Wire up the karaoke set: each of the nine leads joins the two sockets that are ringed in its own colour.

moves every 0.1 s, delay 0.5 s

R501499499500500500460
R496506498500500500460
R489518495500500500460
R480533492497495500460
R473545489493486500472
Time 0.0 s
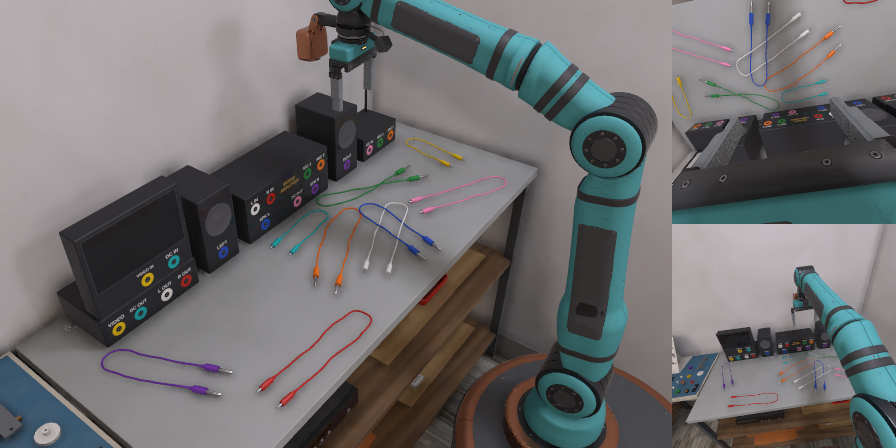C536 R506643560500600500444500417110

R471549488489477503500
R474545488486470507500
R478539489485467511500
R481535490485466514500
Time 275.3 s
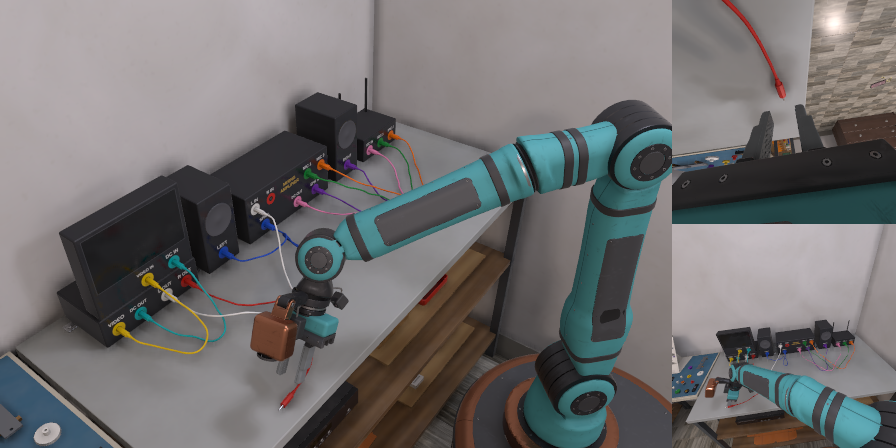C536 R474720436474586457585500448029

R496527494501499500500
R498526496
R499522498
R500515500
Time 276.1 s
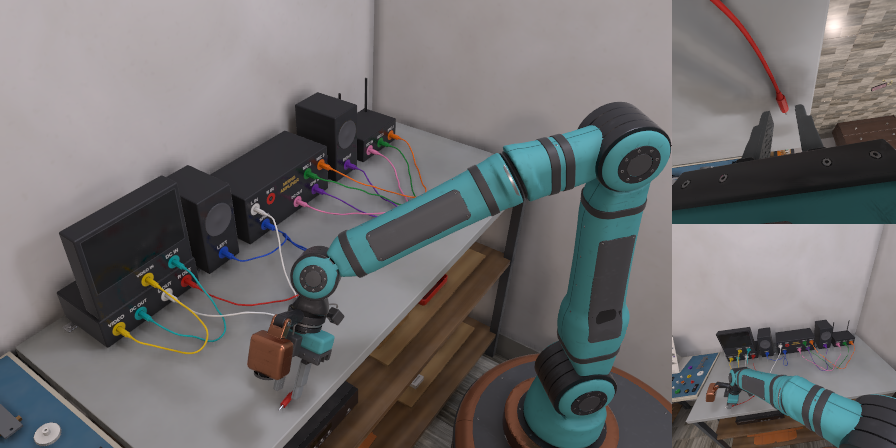C536 R472729434474587457586500448029

hold
R501499501500500500471
hold
hold
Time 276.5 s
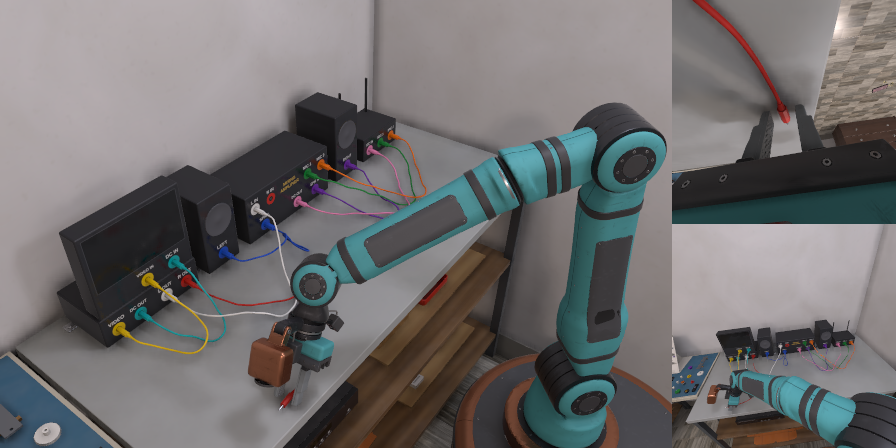C536 R472733434474587458586500448029

hold
hold
hold
R503486504
R506472509500501501500
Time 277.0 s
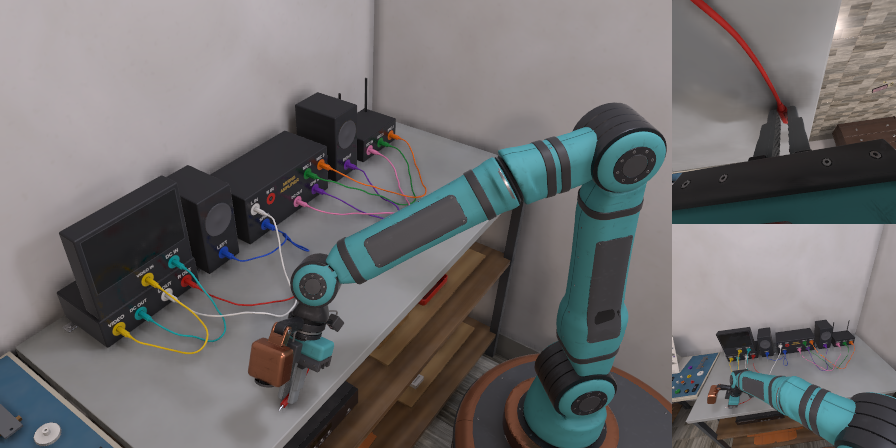C536 R472733434474587458586500448011

R509455519499504504500
R511444529499508507500
R511442542500515506500
R509447554501521504500
R505459565502527501500
R502470573502532499500
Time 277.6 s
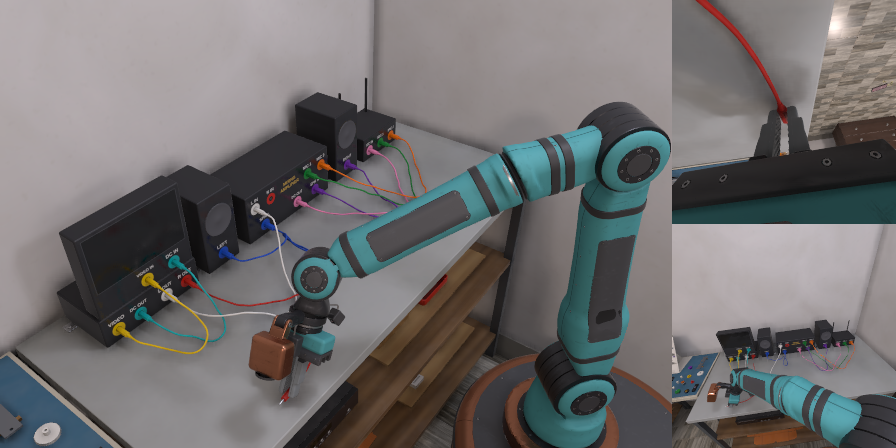C536 R473728436474587458585500448010

R500480579501535497500
R499486582501537496500
R498490583501538496500
R498492583501538497500
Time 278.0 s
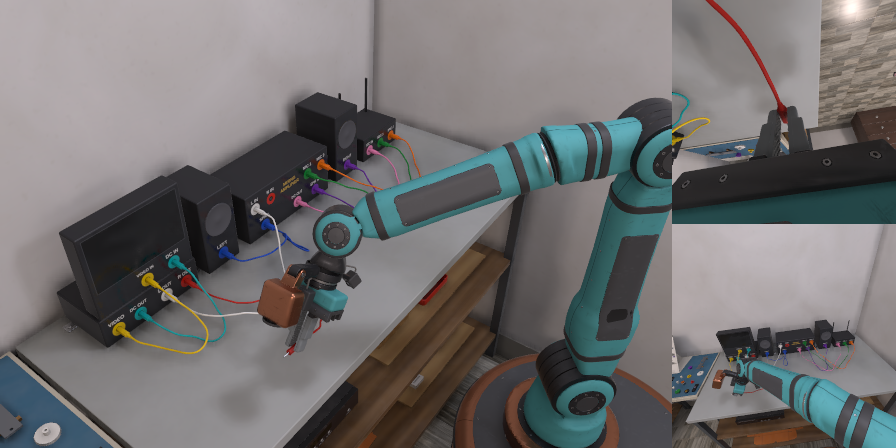C536 R476711450462585463575505434010

R498492584501538498500
R498492584500538499500
R498492584500538500500
R499492583500538501500
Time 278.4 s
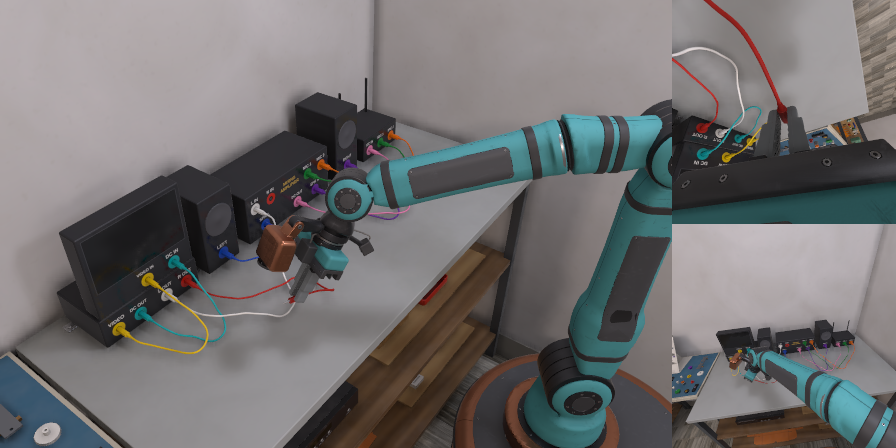C536 R476704475454586480545503411010

R499492583501537502500
R499492583501536502500
R497494583501534502500
R494496581501530502500
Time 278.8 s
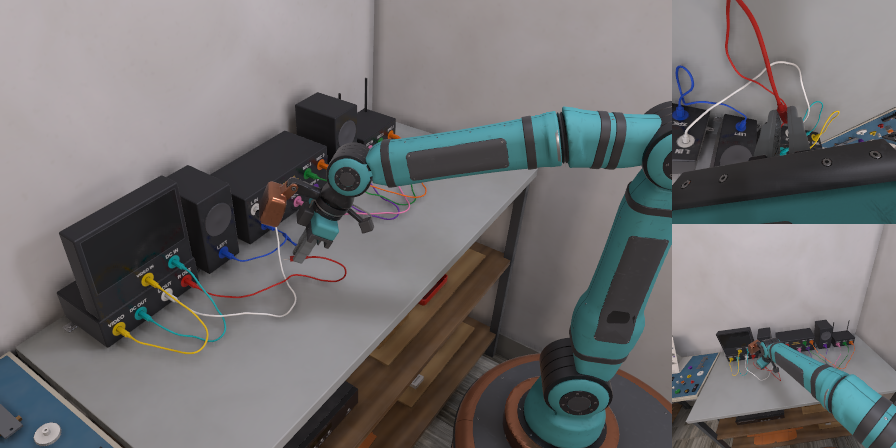C536 R475701502452588499504501400010

R489502573501524502500
R484507562501518501500
R481512546
R481514532500505499500
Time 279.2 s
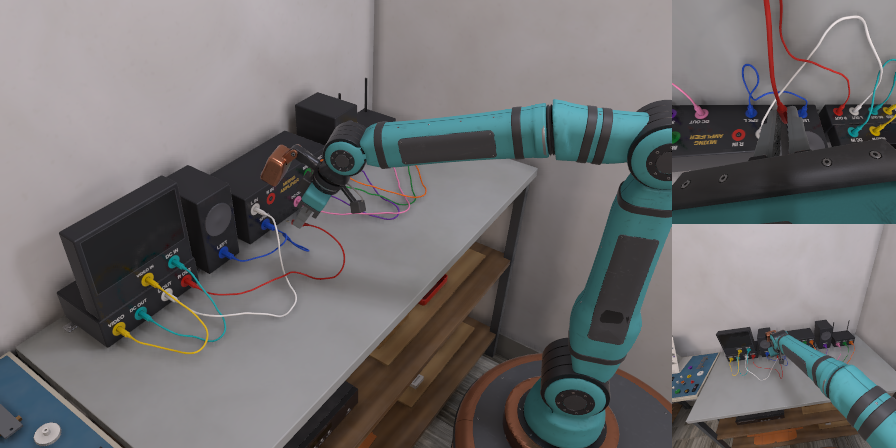C536 R475699529454587518464500407010

R486510518
R493505508500501500500
hold
hold
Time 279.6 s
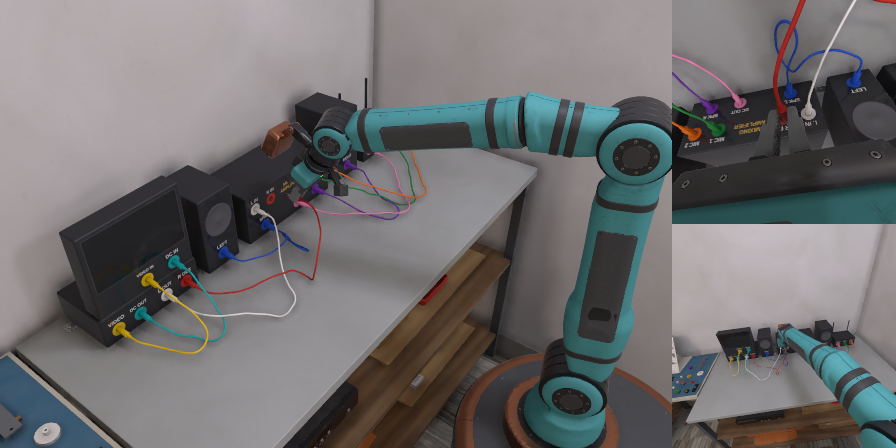C536 R471700552459586530441500419010

hold
hold
hold
hold
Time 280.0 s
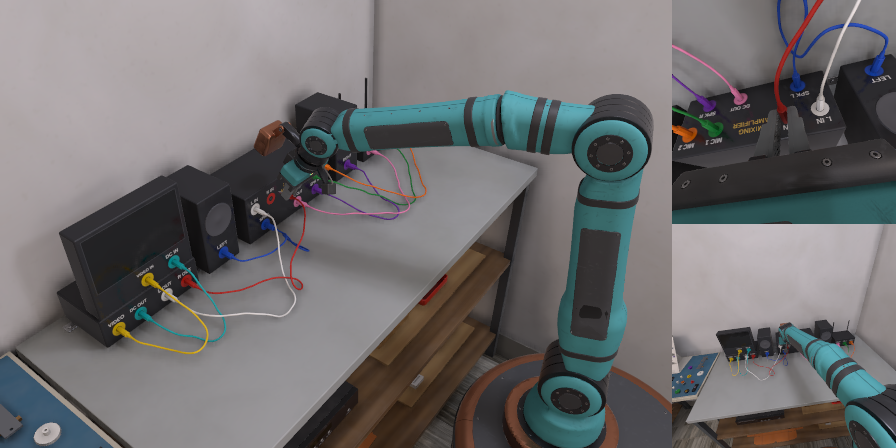C536 R467703558460586531438500421010

hold
R499506500
R497513502
R495519503500500499500
R494520505
R493515506
R492509507
R492504506
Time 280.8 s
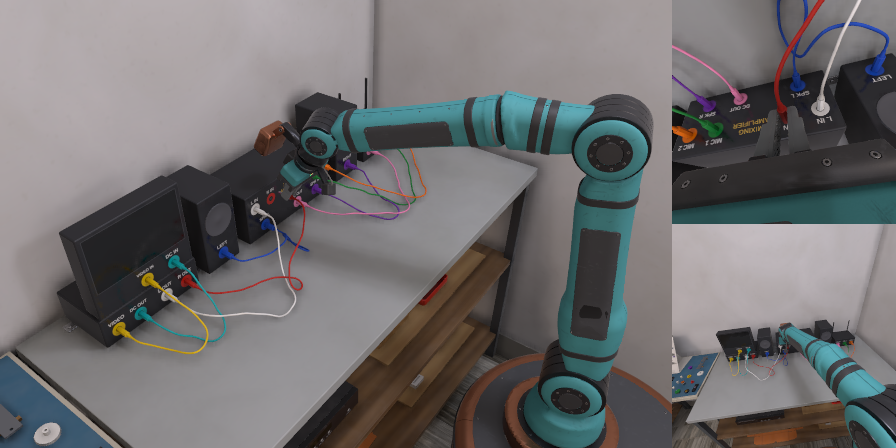C536 R467704558460586531438500421010

R493501506
R494499505
R495499505
R494499505
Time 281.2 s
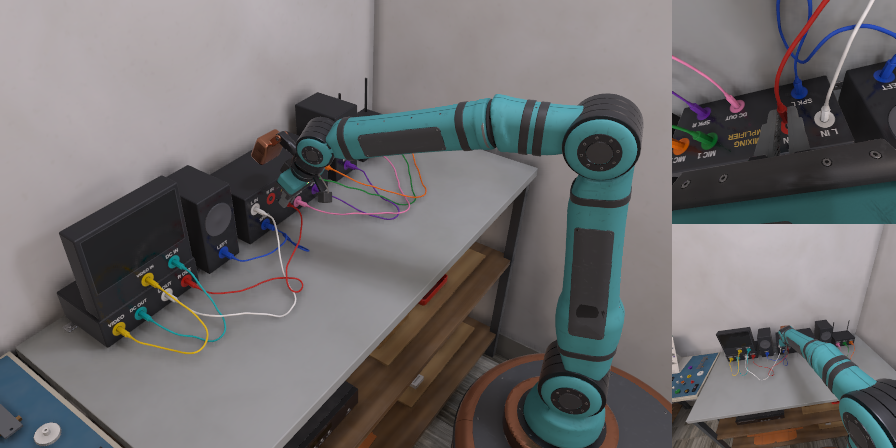C536 R465710560461587531438501421010

R494499505
R494499505
R494500505
R494500505
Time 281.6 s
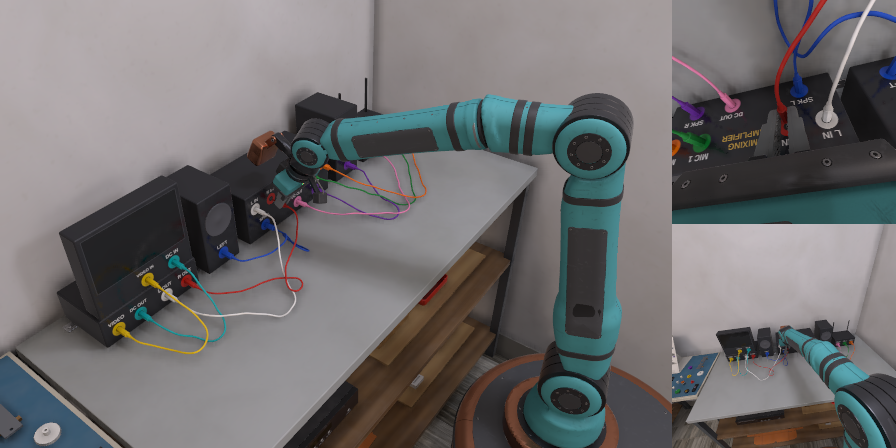C536 R462711562461587531438501421010

R494500505
R493500505
R493501505
hold
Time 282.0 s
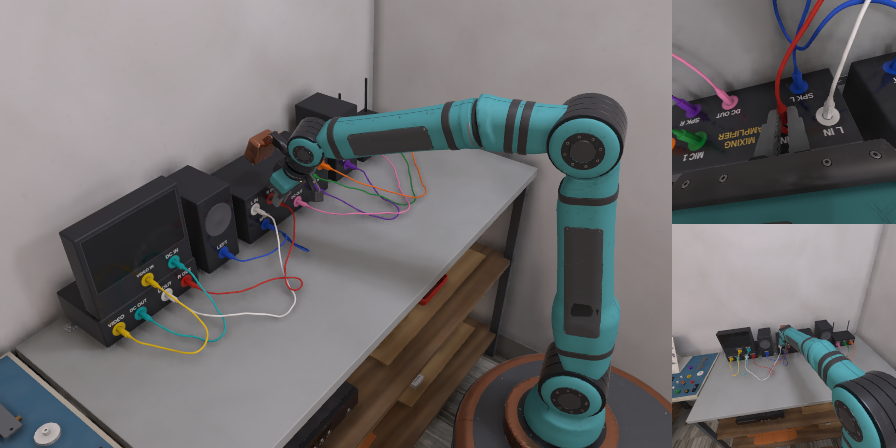C536 R460711563461587531438501421010

hold
hold
R497500502
R499500500
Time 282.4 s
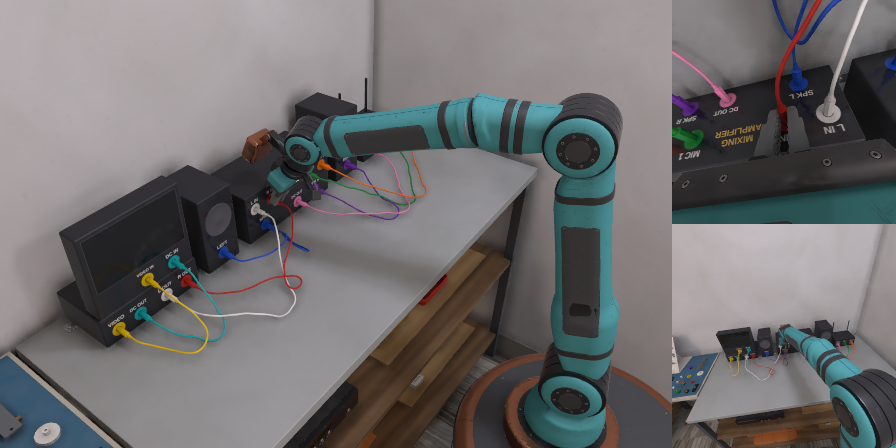C536 R459711564462587531438501421010

R501499499
hold
R501499499
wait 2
R501499499500500500518
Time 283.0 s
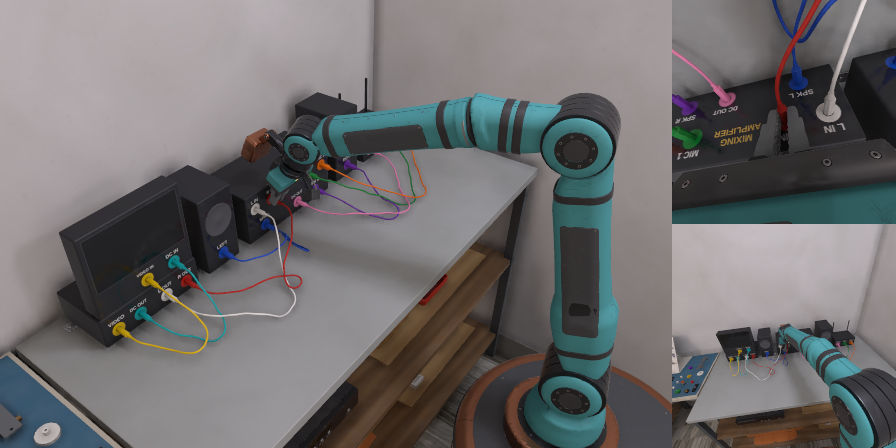C536 R458711564462587531438501421010

hold
hold
hold
R504493498
R508483494
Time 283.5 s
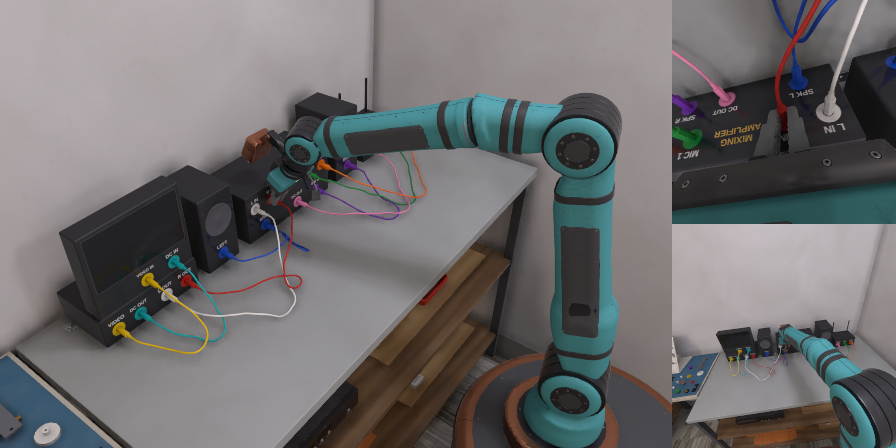C536 R459711564461587531438501421010

R515471486
R522461476
R528459464
R530462453500499501500
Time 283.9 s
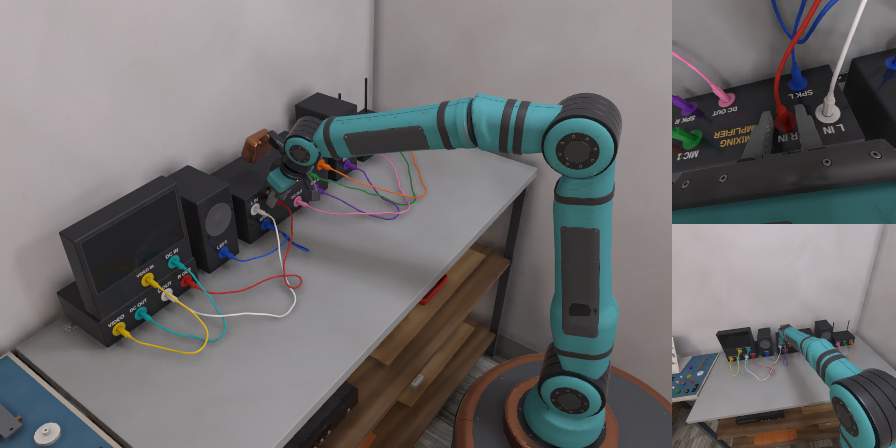C536 R459711564462587531438501421028

R531469445
R531475441
R529480441
R526485445
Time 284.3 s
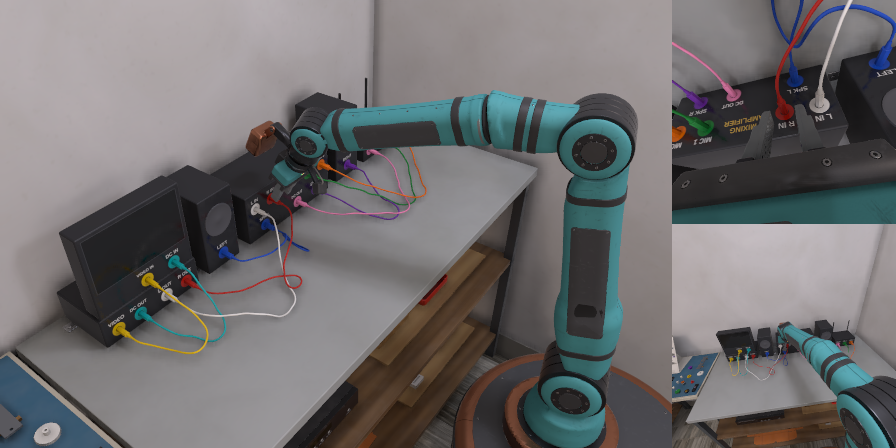C536 R463703559461587531438501421028

R522488452
R518490461
R513493472
R508495484
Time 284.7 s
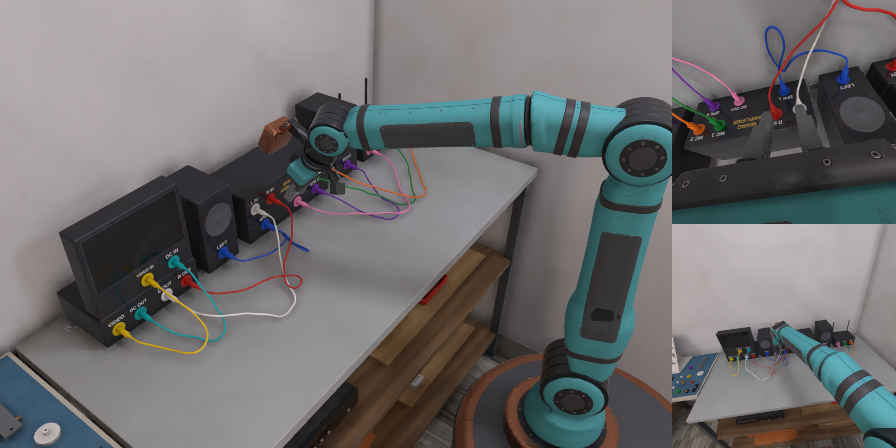C536 R473693541460586531439500421028

hold
hold
hold
hold
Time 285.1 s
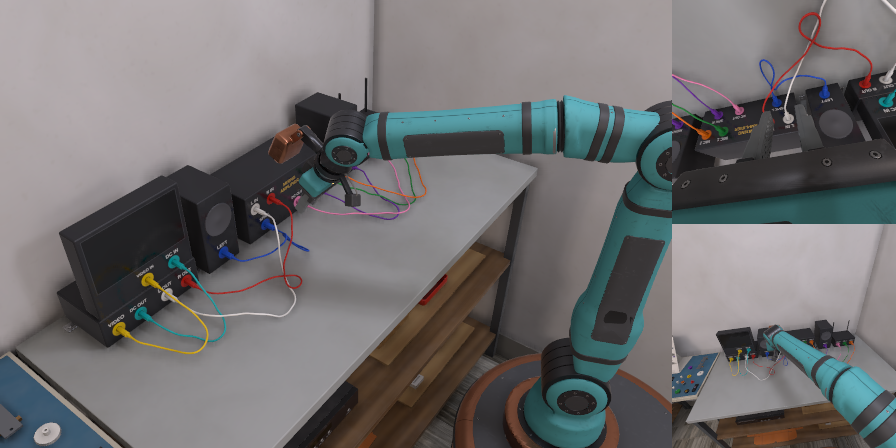C536 R480689526460586531439500421028

hold
hold
R502498500
hold
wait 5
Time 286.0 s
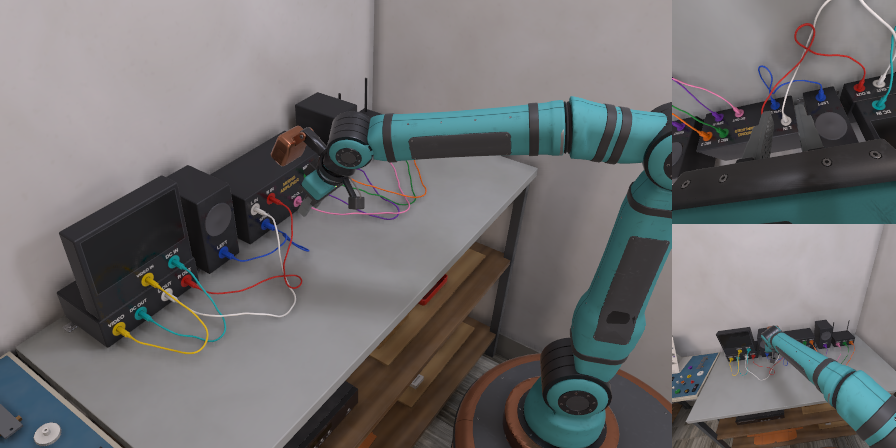C536 R481688523461587531439500421028

hold
hold
hold
hold
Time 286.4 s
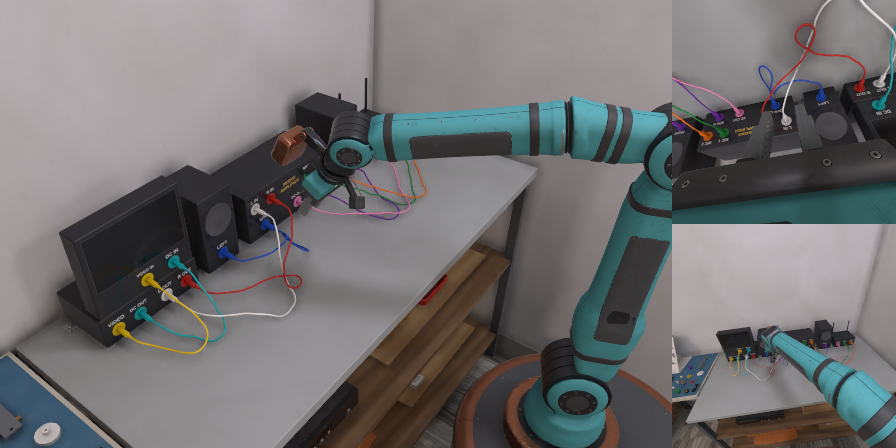C536 R481688523461587531439500421028

hold
hold
hold
hold
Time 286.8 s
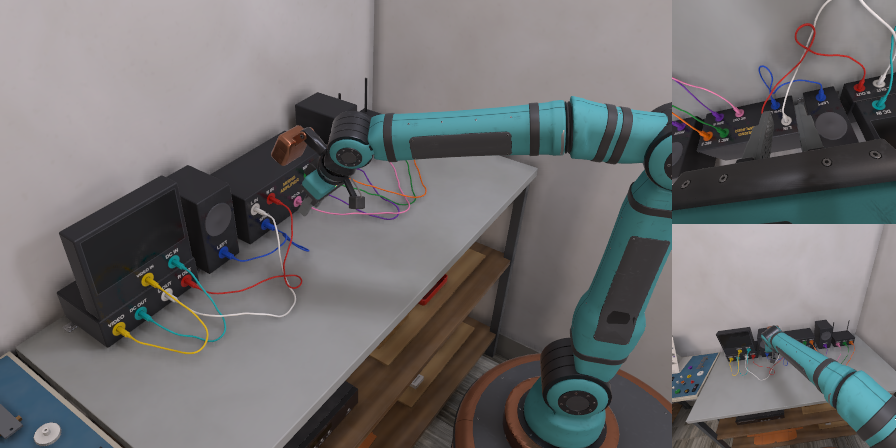C536 R481688523461587531439500421028

done
